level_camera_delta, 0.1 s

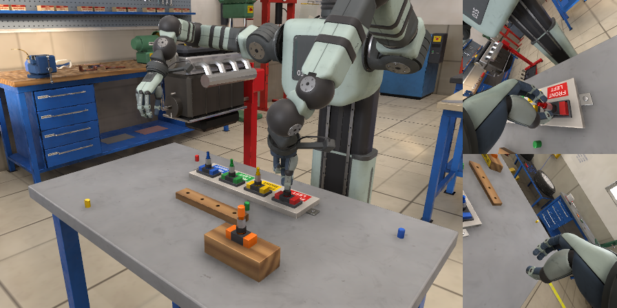R -230 257 1070, 1 100 0, -46 0 -89, 22, tips 12 22 104, 20 56 105, 5 57 105, -8 34 55. L 124 349 776, 1 100 0, -11 0 -99, 18, tips 13 -24 104, 20 -55 105, 5 -55 105, -8 -34 55. Base. Camera 411, 0 34 94, 100 0 0

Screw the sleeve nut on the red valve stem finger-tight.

R500500500t500499500i500500500m500500500r500500500 L501499500500448500501t500500500i500500500m500500500r500500500 B500500500
